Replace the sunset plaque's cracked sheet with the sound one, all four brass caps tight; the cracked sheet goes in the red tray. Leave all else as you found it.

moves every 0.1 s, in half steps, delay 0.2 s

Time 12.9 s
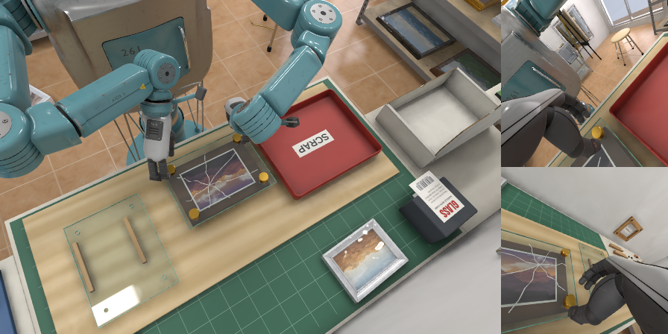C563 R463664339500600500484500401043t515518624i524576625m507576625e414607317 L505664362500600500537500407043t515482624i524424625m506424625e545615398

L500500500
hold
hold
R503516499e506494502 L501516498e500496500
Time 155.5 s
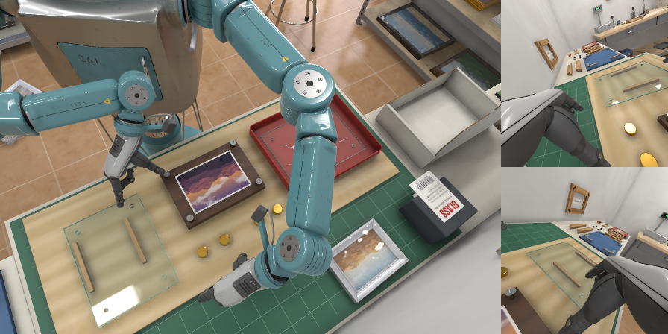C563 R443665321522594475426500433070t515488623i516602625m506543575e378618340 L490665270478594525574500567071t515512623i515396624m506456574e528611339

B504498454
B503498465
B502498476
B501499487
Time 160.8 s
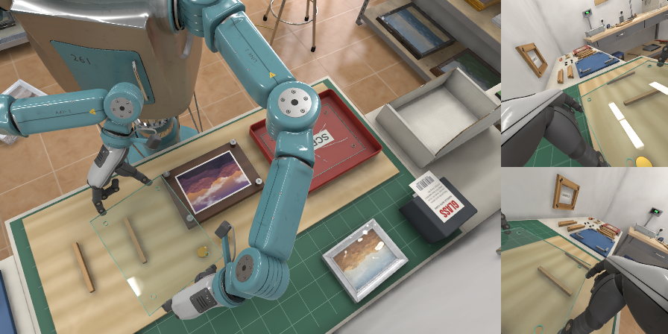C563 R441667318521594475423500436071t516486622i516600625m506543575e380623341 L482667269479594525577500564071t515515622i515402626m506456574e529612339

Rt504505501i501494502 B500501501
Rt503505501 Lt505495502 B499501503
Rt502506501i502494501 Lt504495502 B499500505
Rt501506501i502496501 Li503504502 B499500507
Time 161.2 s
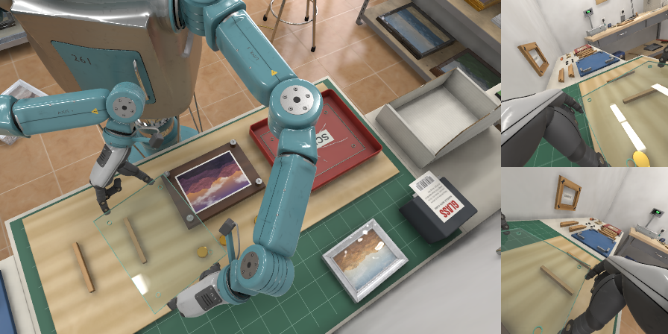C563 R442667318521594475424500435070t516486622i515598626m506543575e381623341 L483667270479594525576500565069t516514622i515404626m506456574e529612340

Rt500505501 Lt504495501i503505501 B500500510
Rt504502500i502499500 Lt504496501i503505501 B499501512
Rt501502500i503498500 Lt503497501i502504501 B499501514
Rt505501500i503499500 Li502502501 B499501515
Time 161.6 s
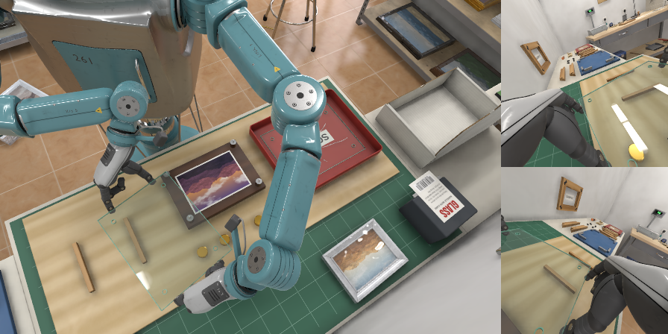C563 R445667318522594475425500434064t514491622i515596626m506543575e383623340 L488667272478594525574500567065t517511623i516406626m506456574e532612343

Rt501501500 Lt502498500i502501500 B499500516
Rt505501501 Lt502498500 B498500516
Rt501501500 Li503501500 B498501516
Rt505501500i503498501 Li502500501 B498501516
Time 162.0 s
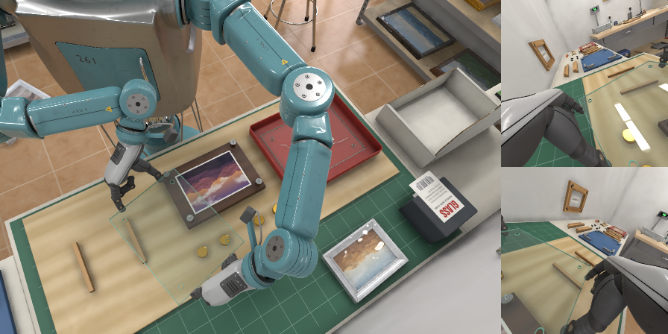C563 R451667320523594476428500431063t514491622i515596626m506543575e388623339 L495667275477594524571500570064t517511623i516406626m506456574e536612349

Rt503501500 Lt501498500i502501501 B499501516
Ri503497501 B499501515
Rt507500501 Lt502498500 B499501513
Rt505500500 Li502501500 B499500511
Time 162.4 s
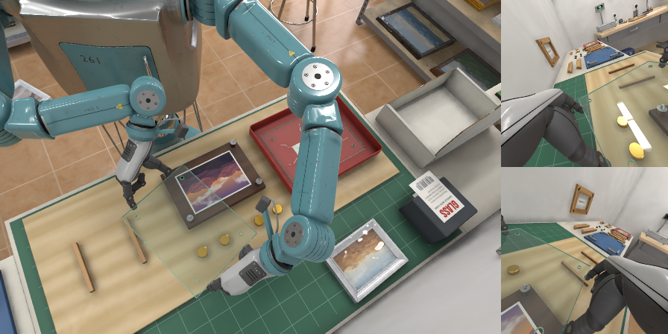C563 R456667322524594477432500427063t515492622i516596626m506543575e393623337 L503667279476594522567500574064t516509623i516404626m506456574e540612355

B499500509
Li503500500 B499500507
B500500504
hold
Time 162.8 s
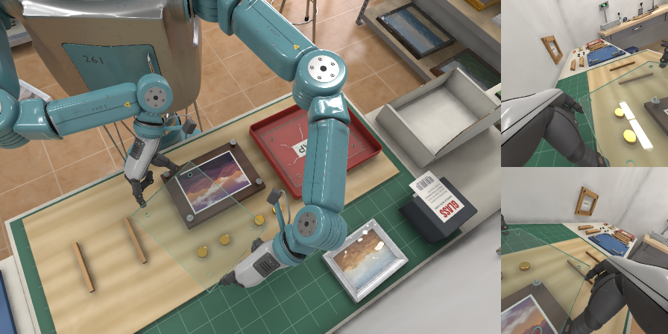C563 R460667323525594478434500425063t516491622i516595626m506543575e395623337 L508667282475594522565500576063t515508623i515404626m506456574e542612359

B500500501
Li503502501 B499501504
B499501507
Ri502499500 B499500509
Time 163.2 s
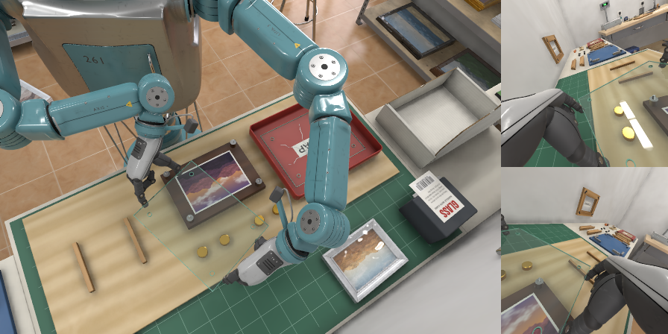C563 R460667323525594478435500424063t516492622i516595626m506543575e396623337 L509667283475594521565500576063t515508623i516403626m506456574e543612359

Lt503500500 B499500511
B499501512
B499501514
B499501516
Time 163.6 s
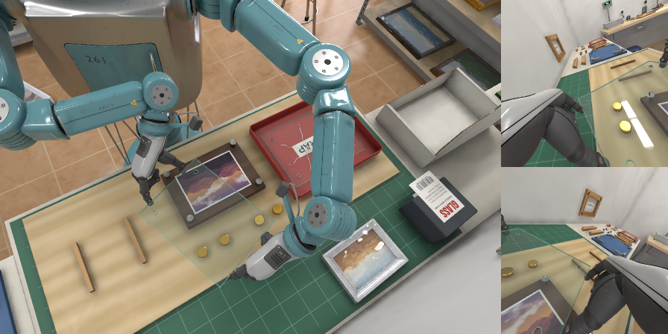C563 R464667325525594479437500422063t516492622i516595626m506543575e399623336 L513667286474594521562500578063t515508623i516403626m506456574e545612364

Ri501498501 B499501517
Lt504500499i503501500 B498501516
Ri501497501 Lt504500500 B498500516
Ri502497501 Li502501500 B498500516
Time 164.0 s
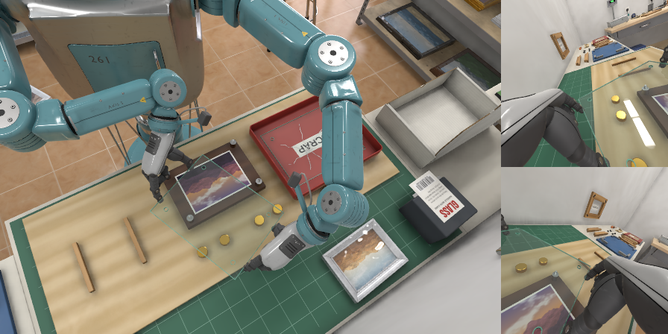C563 R469667327526594480441500419063t516492622i516595626m506543575e404623335 L520667290473594519558500581063t515508623i516403626m506456574e549612370

B499501515
B499501514
Ri502499500 B499501512
Li502502501 B499500510
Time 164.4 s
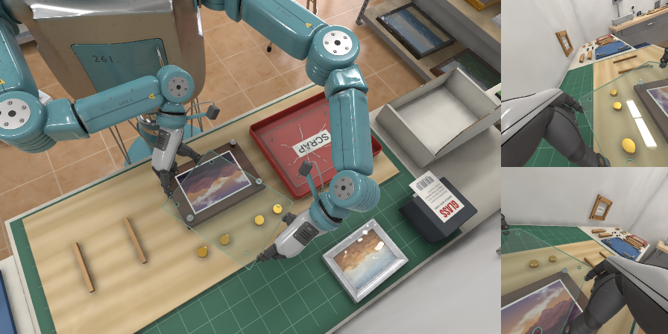C563 R474667330527594481445500417063t516491622i515595626m506543575e409623335 L527667296472594518555500584064t516508623i516403626m506456574e551612376

B499500507
Ri502500500 Li502503501 B500500505
hold
Ri503499501 B500500502
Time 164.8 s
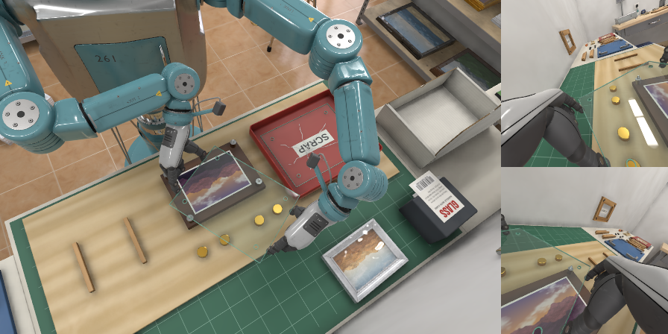C563 R477667332528594482447500415063t516491622i515595626m506543575e411623335 L531667299472594517552500585063t516508623i516404626m506456574e553612380

B499500503
Ri503498501 B499501505
B499501508
B499500510
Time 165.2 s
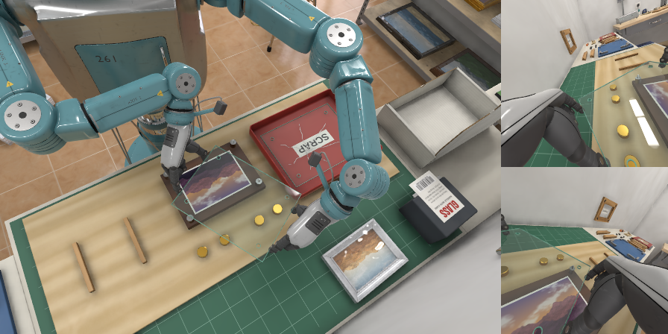C563 R478667332528594483448500415063t516491622i516596626m506543575e412623335 L532667300472594517552500586063t516508623i516404626m506456574e553612381

Ri502499500 B499500512
Ri502500500 B499501514
B499501515
L494500501 B499501516
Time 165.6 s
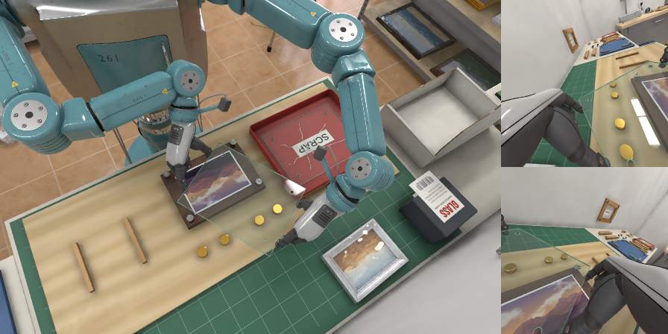C563 R481667334529594483450500413063t516491622i516595626m506543575e415623335 L536667304471594516549500587063t516508623i516404626m506456574e555612386

B499501517
B498501517
B498500516
B499500515
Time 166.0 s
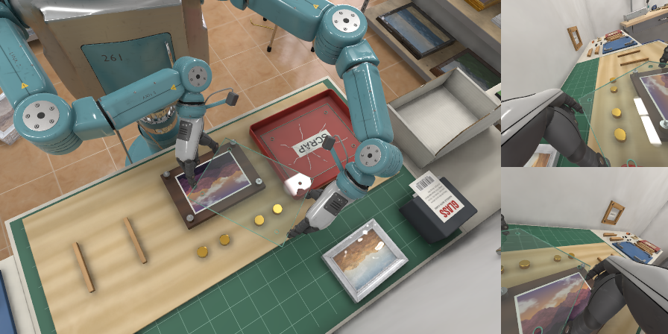C563 R486667338529594485455500411063t516492622i516596626m506543575e420623335 L543667310470594515544500590063t516508623i516404626m506456574e557612393

Li502501501 B499501514
B499501512
B499501511
B499500509
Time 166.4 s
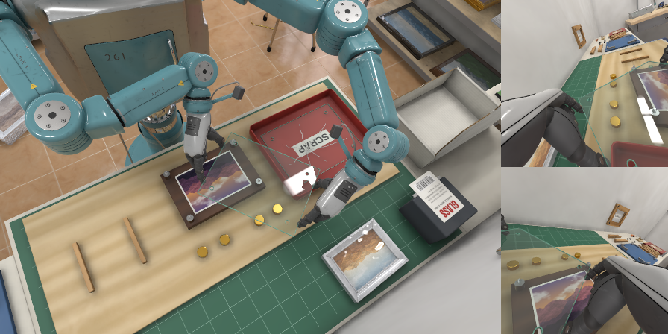C563 R490667341530594486459500409063t516492622i516596626m506543575e425623335 L548667315470594513540500592064t516508623i515403626m506456574e559612399

Li502501500 B499500506
Li503500500
Li503499500 B500500501
Li503498500 B500500502
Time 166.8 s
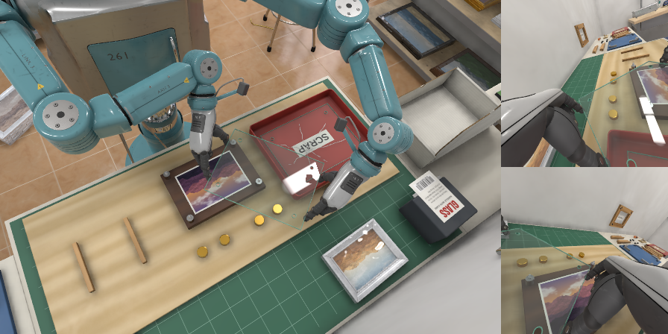C563 R492667343530594487461500408063t516492622i516596626m506543575e426623335 L551667319470594513538500593064t516508623i515403626m506456574e560612402

B500500505
Li502499500 B499501507
Ri502498500 B499501510
B499500512
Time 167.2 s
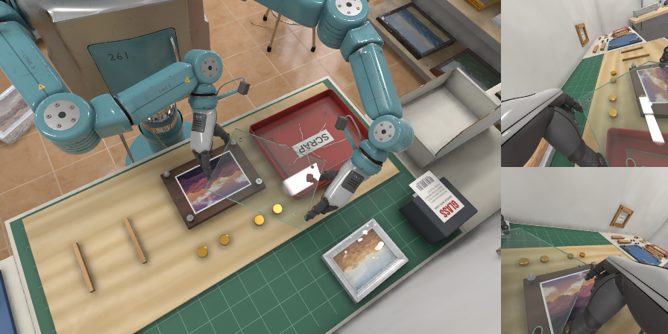C563 R493667343530594487462500408063t516492622i516596626m506543575e428623336 L552667320469594512537500593064t516508623i516401626m506456574e560612404

Li502499500 B499500513
Ri502499501 Li502499499 B499501514
Ri502498501 B499501516
Ri502497501 Li502498499 B498501517
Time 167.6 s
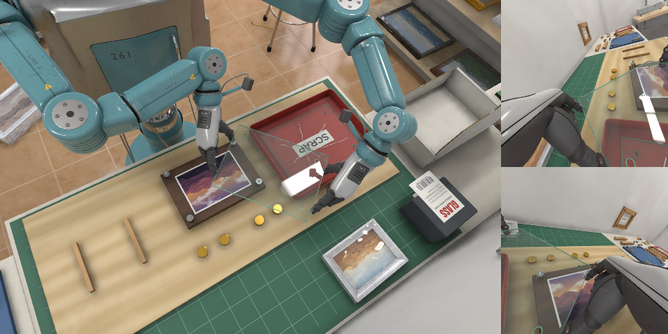C563 R496667346531594488465500406063t516492622i516595626m506543575e432623336 L556667325469594511534500594064t516508623i516401626m506456574e561612409

Li502498500 B498501517
Li502500501 B498501516
Li502501501 B499500515
Li502502501 B499500514
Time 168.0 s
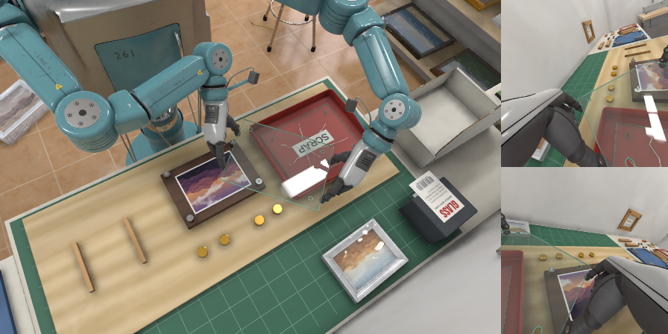C563 R501667351531594490470500405063t516492622i516595626m506543575e437623337 L561667333468594510529500596064t516508623i516400625m506456574e562612417

B499501513
B499501511
B499500509
Ri502497501 B499500506
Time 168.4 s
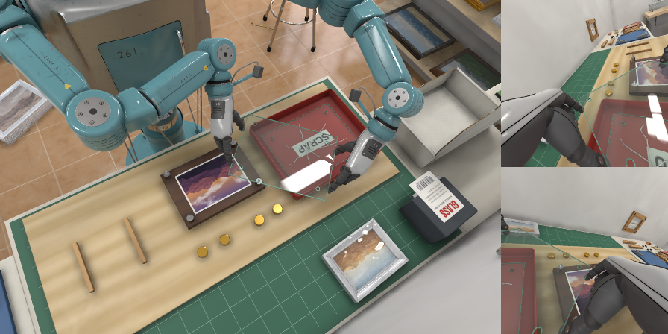C563 R504667354532594491474500403063t516492622i516595626m506543575e440623338 L565667339468594508525500597064t516508623i515402626m506456574e563612423

B500500503
Li502500500 B500500502
B500500503
B500501504
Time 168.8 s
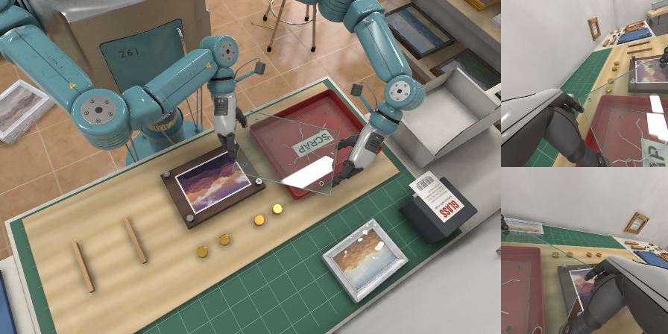C563 R505667356532594492476500403063t516492622i516595626m506543575e442623338 L567667341468594508523500597064t516508623i515402626m506456574e563612425

Ri502498500
Ri502499500
hold
hold
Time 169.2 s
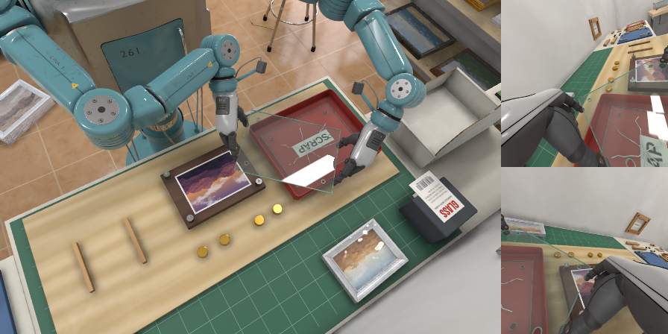C563 R506667357532594492477500403062t516492622i516594626m506543575e443623338 L568667343468594508522500597064t516508623i515402626m506456574e563612426

hold
Ri502498501 Li502501500
hold
hold
Li502501501
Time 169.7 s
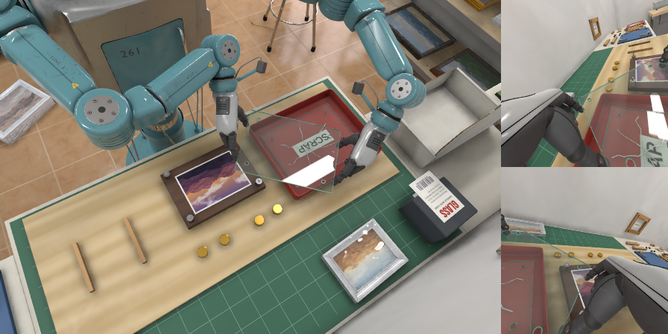C563 R506667356532594492477500403063t516492622i516595626m506543575e442623338 L568667342468594508523500597064t516508623i515402626m506456574e563612426

Li502502501
hold
hold
Ri502499500
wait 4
Li503502501
hold
Ri502498501
hold
Li502501500
hold
Li502500500
R488500482497492498500 L479500499498494503500
R462500459493480496500i502499500 L456500498494484506500
R442500443493472493500 L438500503493476507500
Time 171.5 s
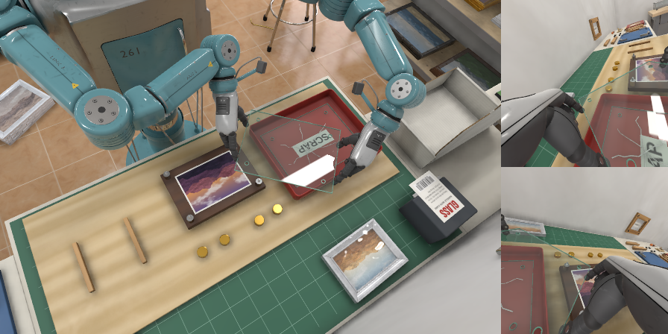C563 R506667356532594492477500403063t516492622i515595626m506543575e441623337 L568667342468594507522500598064t516508623i516403626m506456574e563612427

R433500438495468492500e396480421 L430500509496470509500
R433500438498466492500e381474423 L426502514499468509500
R434498436501464491500i503499501 L424502515499468509500
R438500438501464491500 L422500514499468509500i503502501
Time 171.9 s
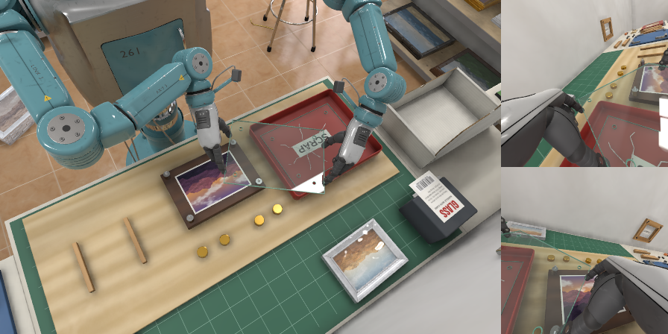C563 R494668345538592495496496400063t516492622i515595626m506543575e421619321 L557667343463593497503504600064t516508623i515403626m506456574e566610438

R441498440501464491500i503498501 L422498514499468509500
R446500444503466492500e363478480 L423500517499470509500
R451500447503468492500e371476493 L424502515498472511500
R456500450502468494500i503499500 L426502512496472509500i503501500e500520507
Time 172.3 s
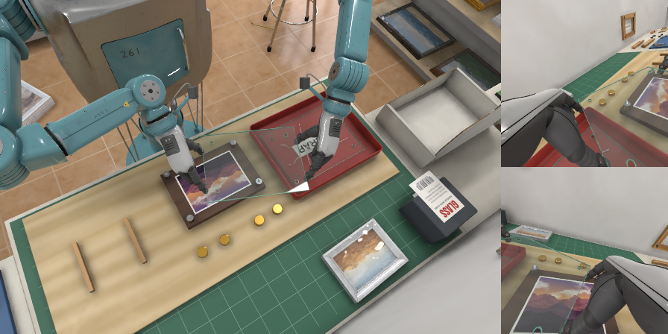C563 R481668332543590506521496402063t516492622i516596626m506543575e392616313 L542668346460591488479504598064t516508623i515403626m506456574e567604444

R461502453502468494500 L429504511497472508500
R465504458502472494500i502500500 L434504507497476505500
R467510467500480496500 L440508501498484503500
R469514475501486498500 L447514497499490502500
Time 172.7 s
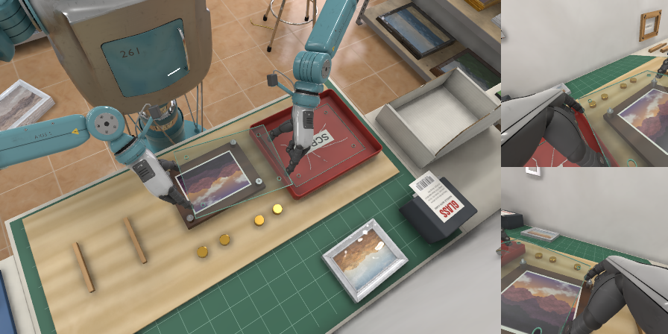C563 R471668322544588516541496409063t517492622i516595626m506543575e369613315 L528669348459588478459504591064t517508623i516403626m506456574e567609445

R473516480501488498500 L453516496499492502500
R480514487501490498500i501499500 L462514497497492501500i502502501
R492508495 L476506496
Ri501498501 Li502503501
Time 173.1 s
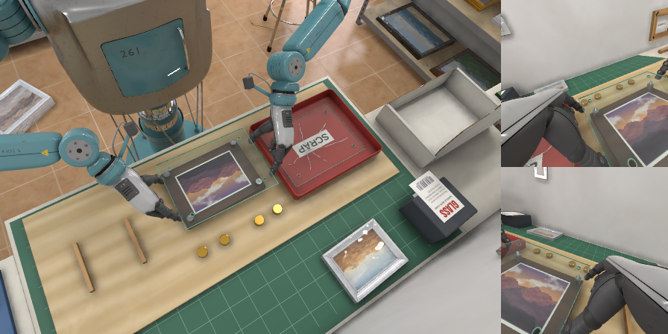C563 R465671316544587521549496413063t517492622i516596626m506543575e360613318 L519671348460588473450504587064t517508623i516403626m506456574e566615441

hold
hold
hold
hold
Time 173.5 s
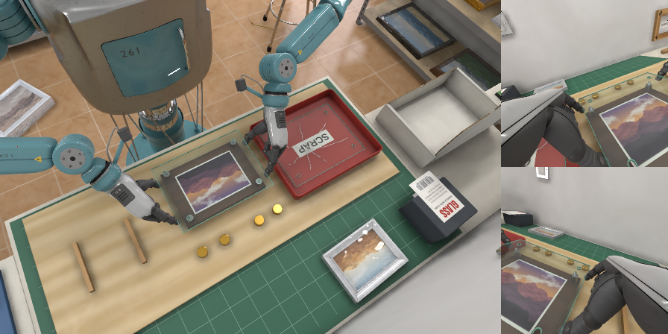C563 R464672315544587521550496414063t517492622i516595626m506543575e360613318 L518672347461588472449504586063t517508623i516404626m506456574e566615440

hold
Ri502500500
hold
Li501502501
Ri502500500
Li501502500
Ri501501500 Li502501500
Li502500500
Ri501500500
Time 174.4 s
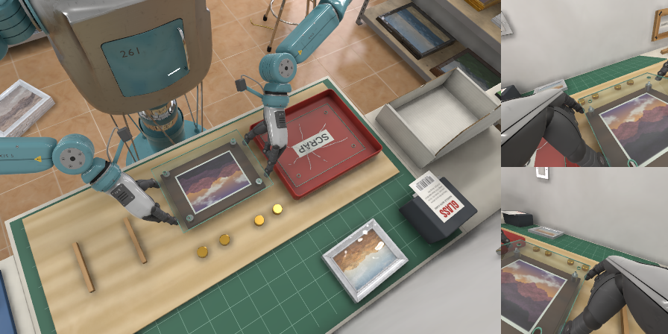C563 R464672315544587521550496414063t517492622i516596626m506543575e360613318 L518672347461588472449505586063t517508623i515404626m506456574e566615440

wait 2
R503500507 L494500501
R503500509 L495500504
R504500512 L496502507
R504500512500498500500i502499500 L496502507
R505502510 L497504505
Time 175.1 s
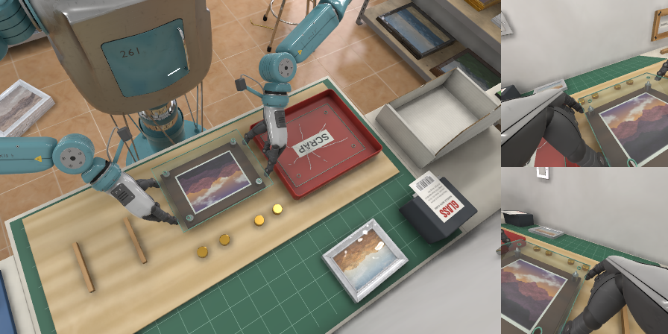C563 R464672316544587521550496414063t517492622i516596626m506543575e360613318 L518672348461588472449505586064t517508623i515403626m506456574e566615441

R505506508 L496506502
R503508507i501499501 L494508501
R504510505i501498501 L496510500
R504510505 L497512498
